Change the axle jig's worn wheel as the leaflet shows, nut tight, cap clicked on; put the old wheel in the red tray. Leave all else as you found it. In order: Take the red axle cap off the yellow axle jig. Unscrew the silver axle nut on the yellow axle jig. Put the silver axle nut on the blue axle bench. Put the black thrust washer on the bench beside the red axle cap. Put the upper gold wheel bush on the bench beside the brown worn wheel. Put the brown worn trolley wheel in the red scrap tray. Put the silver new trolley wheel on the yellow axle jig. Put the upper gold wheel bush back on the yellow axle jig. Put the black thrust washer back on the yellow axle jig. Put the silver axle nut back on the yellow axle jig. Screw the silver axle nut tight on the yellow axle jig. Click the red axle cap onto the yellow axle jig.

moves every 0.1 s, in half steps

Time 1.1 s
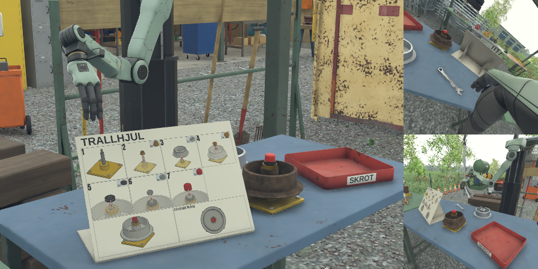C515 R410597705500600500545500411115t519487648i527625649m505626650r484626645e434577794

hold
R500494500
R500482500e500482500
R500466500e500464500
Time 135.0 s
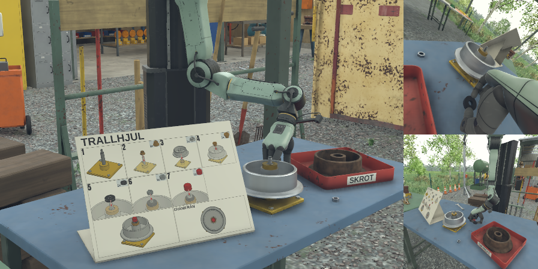C515 R565643687498600497445497417016t523531629i523579630m508553579r486550571e503572753

R500456500
R500456500m500501498r500501498
R500458500
R500458500m500501499r500501499
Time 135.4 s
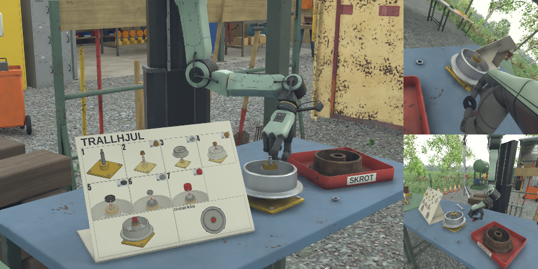C515 R565634687498600497445497417016t523531629i523579630m508554576r486551568e501573753

R500458497
R498458496
R499458494
R497458490
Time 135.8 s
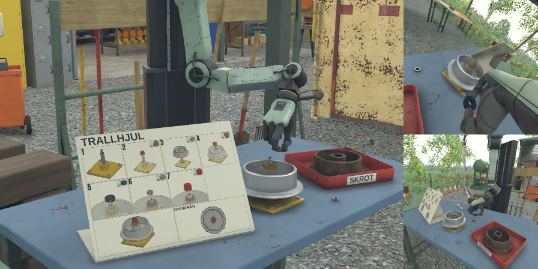C515 R564624686498600497445497417016t523531629i523579630m508554576r486551568e501573753

R495458486
R493460482
R491462478
R490462473
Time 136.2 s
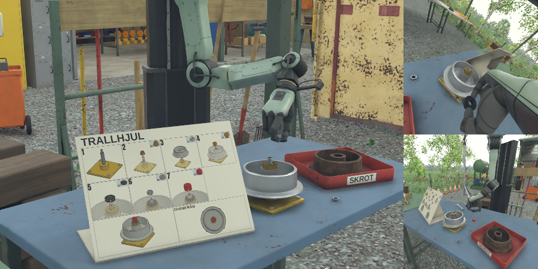C515 R563615682498600497445497417016t523531629i523579630m508554576r486551568e502572752

R488464463
R484466451
R478468439
R470472420
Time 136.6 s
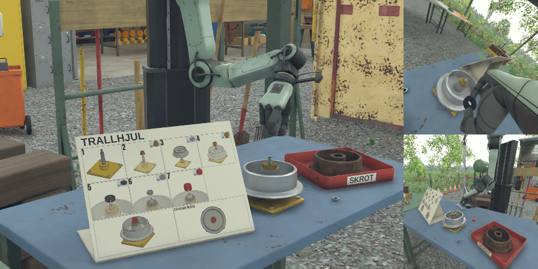C515 R559608670498600498445497417016t523531629i523579630m508554576r486551568e505572749

R465474404
R462476394
R462484397
R472514424
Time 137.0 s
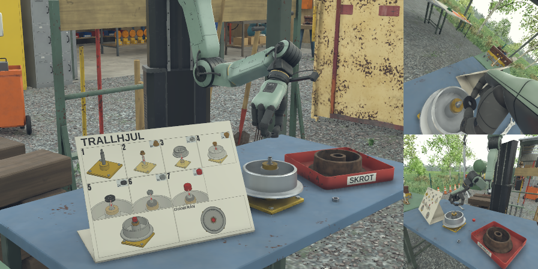C515 R551604648498600498445497417016t523532629i523579630m508554576r486551568e509570739

R484544458
R495552484
R500544497
R500526503
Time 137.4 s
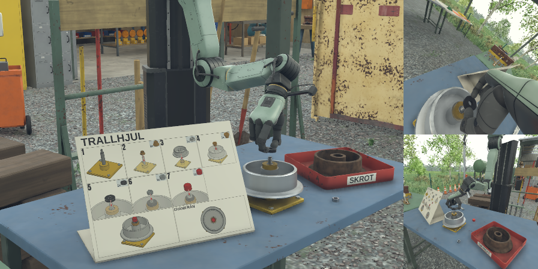C515 R550614644498600498445497417016t523532629i523579630m508554576r486551568e509569737

R500510503
hold
hold
R502508501
